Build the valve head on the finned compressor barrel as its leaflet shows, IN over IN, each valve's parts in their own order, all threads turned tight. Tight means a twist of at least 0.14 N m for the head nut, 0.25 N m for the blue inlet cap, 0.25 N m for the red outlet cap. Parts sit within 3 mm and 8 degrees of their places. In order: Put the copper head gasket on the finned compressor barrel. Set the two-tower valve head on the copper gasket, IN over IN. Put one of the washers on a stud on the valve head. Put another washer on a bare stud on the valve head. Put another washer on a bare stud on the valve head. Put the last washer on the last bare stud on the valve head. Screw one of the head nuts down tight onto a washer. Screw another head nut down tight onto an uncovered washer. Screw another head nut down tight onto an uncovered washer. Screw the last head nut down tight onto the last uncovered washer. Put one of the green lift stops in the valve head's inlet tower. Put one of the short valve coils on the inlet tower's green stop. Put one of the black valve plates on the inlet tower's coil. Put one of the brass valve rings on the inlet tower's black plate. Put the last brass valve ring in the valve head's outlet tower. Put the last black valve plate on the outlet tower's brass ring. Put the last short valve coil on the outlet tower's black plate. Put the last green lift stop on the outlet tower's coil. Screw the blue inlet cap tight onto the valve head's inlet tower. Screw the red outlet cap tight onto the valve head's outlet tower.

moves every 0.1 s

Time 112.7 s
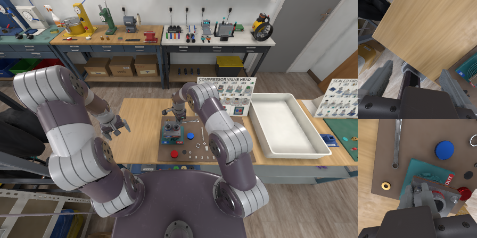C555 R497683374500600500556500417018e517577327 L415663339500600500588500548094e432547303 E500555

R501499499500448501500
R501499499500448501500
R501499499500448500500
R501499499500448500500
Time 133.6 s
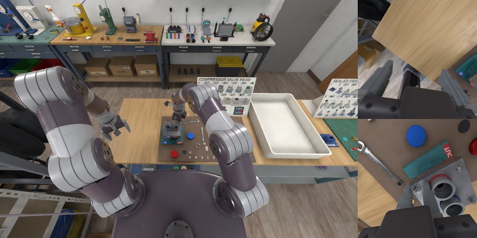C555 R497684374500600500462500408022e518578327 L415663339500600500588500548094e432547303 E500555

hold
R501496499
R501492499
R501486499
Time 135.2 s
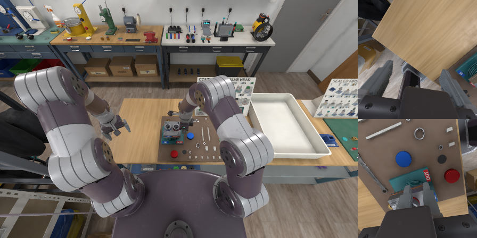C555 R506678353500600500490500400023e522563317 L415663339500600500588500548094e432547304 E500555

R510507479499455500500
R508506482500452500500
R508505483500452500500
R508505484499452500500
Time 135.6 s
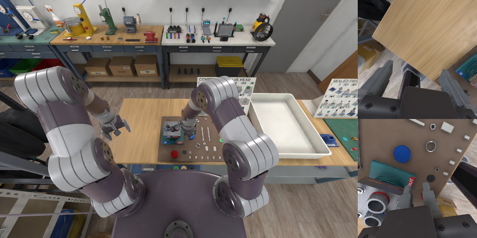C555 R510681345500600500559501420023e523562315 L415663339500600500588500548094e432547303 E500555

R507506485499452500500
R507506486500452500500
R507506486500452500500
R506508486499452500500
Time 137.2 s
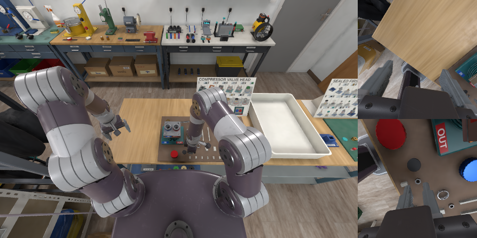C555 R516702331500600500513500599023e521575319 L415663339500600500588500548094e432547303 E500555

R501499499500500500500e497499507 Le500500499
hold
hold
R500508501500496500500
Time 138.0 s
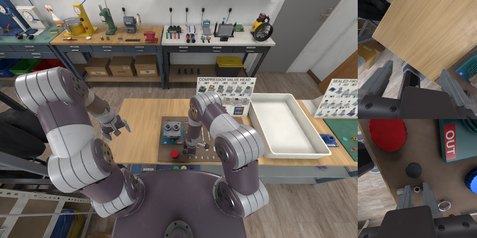C555 R516710331500600500506500600023e520582322 L415664339500600500588500548094e432548303 E500555

R501506499
hold
R501500499500500500500
hold
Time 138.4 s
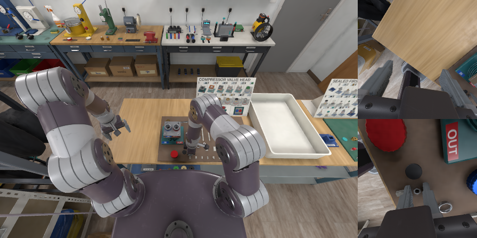C555 R516711332500600500506500600023e520584322 L415664339500600500588500548094e432548303 E500555

hold
R501499499500500500486
hold
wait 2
R500500499500500500496
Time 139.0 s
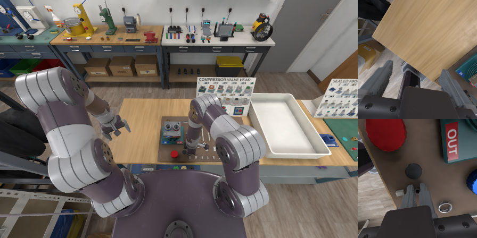C555 R516711332500600500506500600012e520584322 L415664339500600500588500548094e432548303 E500555

hold
hold
R501499499
hold
R501493499500498501500
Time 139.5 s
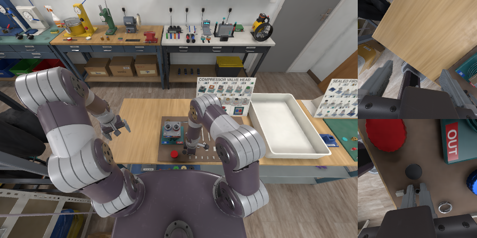C555 R516711332500600500506500600012e520584322 L415664339500600500588500548094e432548303 E500555

R501483499500496500500
R497471501500489500500
R492461504500477500500
R485459508500466500500
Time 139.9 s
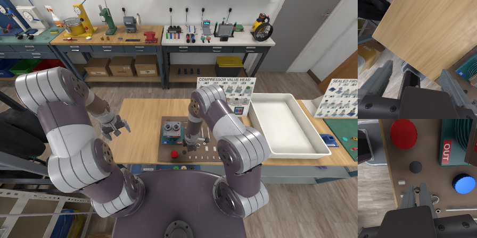C555 R514699333500600501487499599012e520573320 L415664339500600500588500548094e432548303 E500555

R476462512499460500500
R468469516499457500500
R462476520499454501500
R460481522499454501500
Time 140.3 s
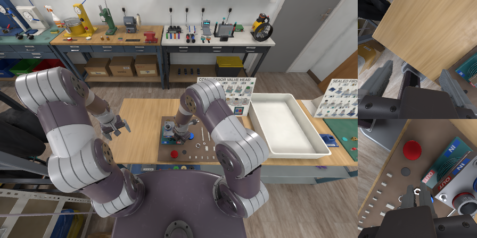C555 R498684341501600500423501564012e515564315 L415664339500600500588500548094e432548303 E500555

R459483523500456501500
R460485522500460501500
R462487520500466501500
R467492517500475501500
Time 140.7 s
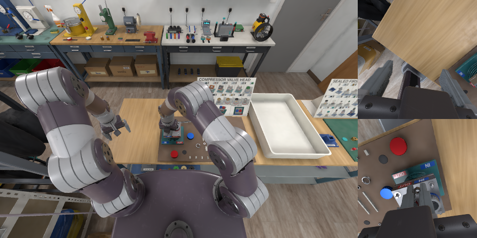C555 R481678351501600500401501512012e508567315 L415664339500600500588500548094e432548303 E500555

R477500512501487501500
R487503507501496501500
hold
R500500499500500501500
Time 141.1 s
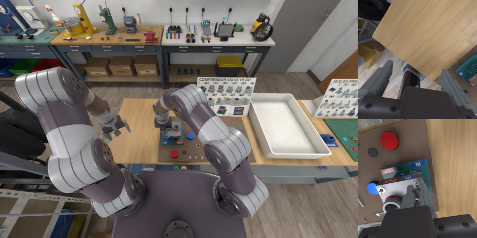C555 R476679353500600500400500505012e505570316 L415664339500600500588500548094e433548303 E500555

R501499499
hold
R501501499
R501504499
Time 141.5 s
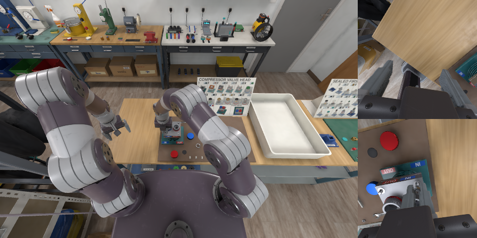C555 R475680353500600500400500505012e505571316 L415664339500600500588500548094e432548303 E500555

R501505498
R501505498
R501504499
R501503499
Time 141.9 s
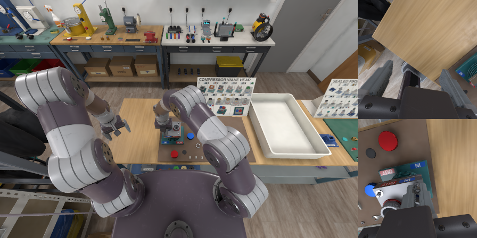C555 R475682353500600500400500505012e504572317 L415664339500600500588500548094e432548303 E500555

R501503499
R501504499
hold
R502505499
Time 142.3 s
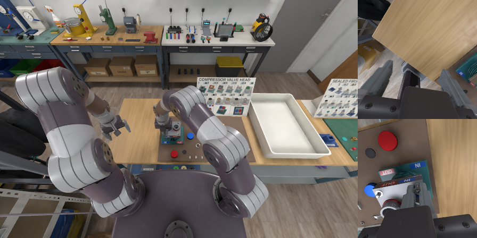C555 R475682354500600500400500505012e504573317 L415664339500600500588500548094e432548304 E500555

hold
hold
hold
R503501499
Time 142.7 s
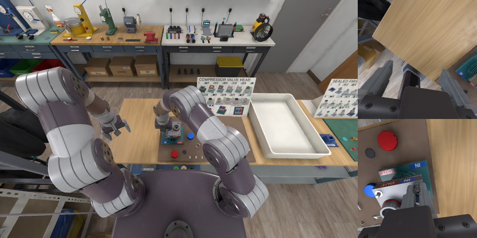C555 R475682354500600500400500505012e504573317 L415664339500600500588500548094e432548304 E500555

R504498499
hold
hold
hold
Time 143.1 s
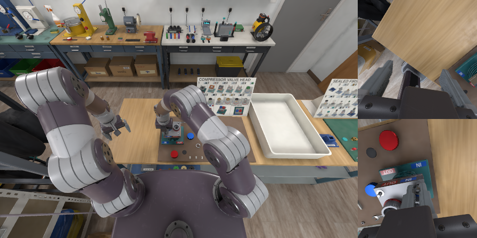C555 R476682353500600500400500505012e505572317 L415664339500600500588500548094e432548303 E500555

hold
R500498499
R499497499
R499498498
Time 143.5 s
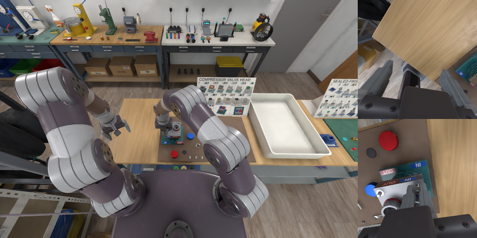C555 R476681353500600500400500505012e505572317 L415664339500600500588500548094e432548303 E500555

hold
R501501498
R501502499
R501503499
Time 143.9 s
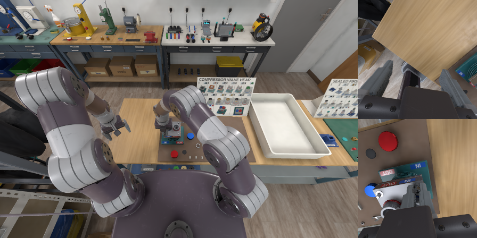C555 R475682353500600500400500505012e504572317 L415664339500600500588500548094e432548303 E500555

R501503499
R501502499
hold
hold
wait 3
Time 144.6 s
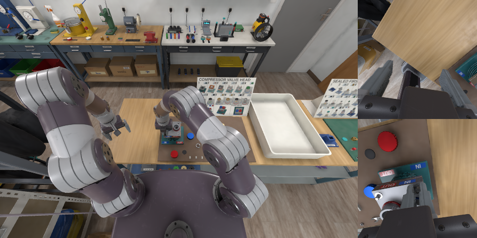C555 R476683353500600500400500505012e504573317 L415664339500600500588500548094e432548303 E500555

R501499500501522500500
R502499500501543500500
R502499500500550500500
R502499500500551499500
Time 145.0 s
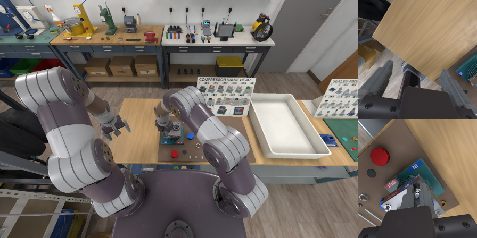C555 R476683353500600500411500545012e504573317 L415664339500600500588500548094e433548303 E500555

R502499500500551499500
R501499499500551499500
R501499499501551499500
R501499500500550499500
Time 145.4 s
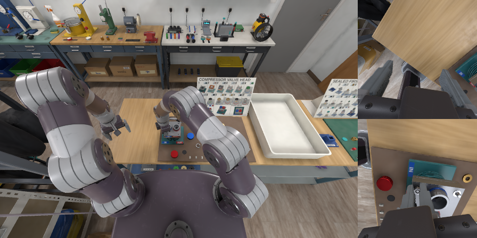C555 R476684353500600500469500595012e504573317 L415664339500600500588500548094e432548303 E500555

R501499500500550500500
R501499500501550500500
R501499500501550500500
R501499500500551500500
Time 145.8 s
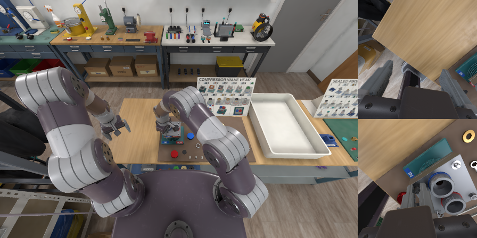C555 R476684353500600500552500585012e504573317 L415664339500600500588500548094e432548303 E500555

R501499500500551500500
R501499500501550500500
R501499500501550500500
R501499500500550500500
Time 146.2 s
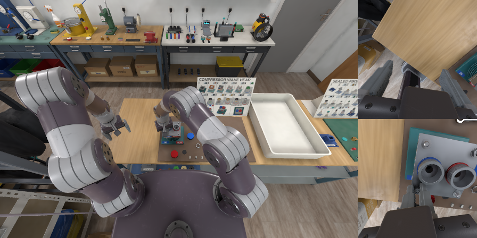C555 R476684353500600500597500523012e504573317 L415664339500600500588500548094e432548303 E500555

R501499500500550500500
R501499500501551499500
R501499500501550499500
R501499500500550500500
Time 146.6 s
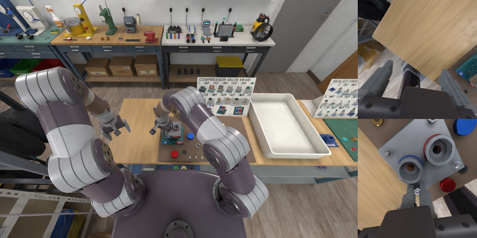C555 R476684353500600500590499457012e504574317 L415664339500600500588500548094e432548303 E500555

R501499500500551500500
R501499500501551500500
R501499500501551500500
R502499500501550499500
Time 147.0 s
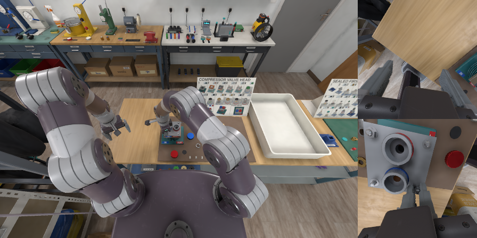C555 R476684353500600499525500403012e504574317 L415664339500600500588500548094e432548303 E500555

R502499500501550499500
R501499500500546500500
R501499500500529500500
R501499500501510500500
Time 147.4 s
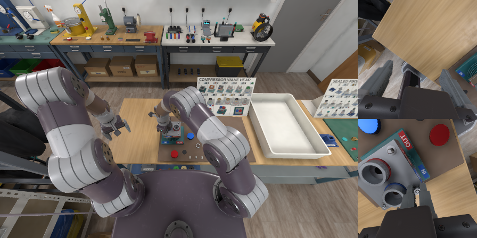C555 R476684353500600499462499407012e504574317 L415664339500600500588500548094e432548303 E500555

hold
hold
R501499500500500500510
R501499499500500500506
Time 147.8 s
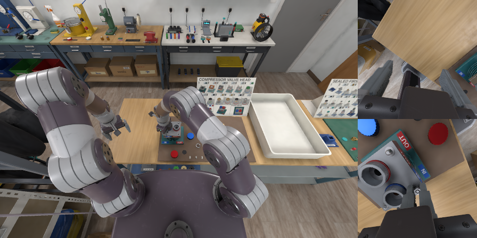C555 R476684353500600499461499408014e504574317 L415664339500600500588500548094e432548303 E500555

hold
hold
R501499499500495500500
R501499499500477500500
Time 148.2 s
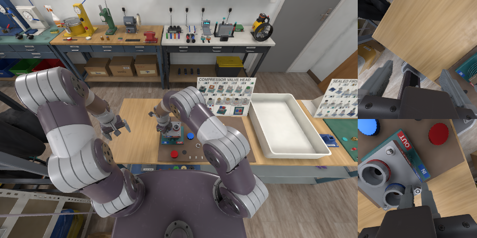C555 R475684353500600500463499407018e504574317 L415664339500600500588500548094e432548303 E500555

R502499499500458500500
R501499499500449501500
R501499499500448501500
R501499499500448500500
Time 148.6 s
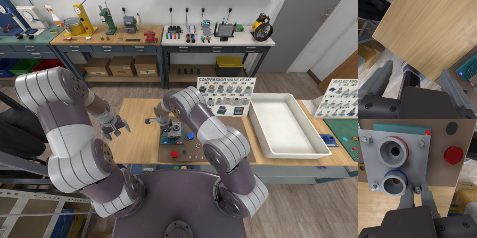C555 R476684353500600500533500406018e504574317 L415664339500600500588500548094e432548303 E500555

R501500499500448500500
R501500499500447501500
R501499499500448501500
R501499499500449500500
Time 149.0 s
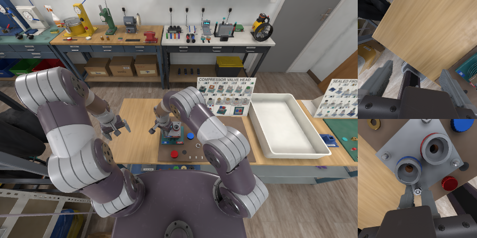C555 R476684353500600500591500459018e504574317 L415664339500600500588500548094e432548303 E500555

R501499499500448500500
R501499499500448500500
R501499499500448500500
R501499499499447500500
